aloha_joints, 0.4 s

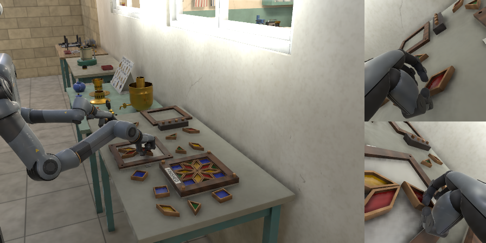R joints 18 13 -28 91 20 -52 2, 620 -49 849, 15 11 -98, 83 52 19, 0, tips 17 38 107, 25 54 109, 6 44 64, -13 42 57. L joints -9 33 -21 113 -12 -58 55, 522 298 854, 20 7 -98, -93 -29 -21, 3, tips 17 -32 107, 25 -60 109, 6 -44 75, -13 -40 67. Torso joints 710. Base. Camera 242 -1384 1547, 36 86 -37, 92 -39 -2
[-0.156, 0.575, -0.373, 1.978, -0.206, -1.020, 0.963, 0.04, 0.017, -0.032, 0.107, 0.025, -0.060, 0.109, 0.006, -0.044, 0.075, -0.013, -0.040, 0.067, 0.308, 0.229, -0.494, 1.593, 0.344, -0.901, 0.028, 0.00, 0.017, 0.038, 0.107, 0.025, 0.054, 0.109, 0.006, 0.044, 0.064, -0.013, 0.042, 0.057, 0.710, 0.000, 0.000, 0.000]

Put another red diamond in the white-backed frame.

[-0.157, 0.575, -0.373, 1.978, -0.206, -1.020, 0.963, 0.04, 0.018, -0.032, 0.107, 0.025, -0.061, 0.109, 0.006, -0.043, 0.074, -0.013, -0.040, 0.067, 0.303, 0.223, -0.500, 1.564, 0.341, -0.871, 0.022, 0.00, 0.018, 0.044, 0.104, 0.024, 0.049, 0.105, 0.006, 0.044, 0.064, -0.013, 0.041, 0.057, 0.710, 0.000, 0.000, 0.000]
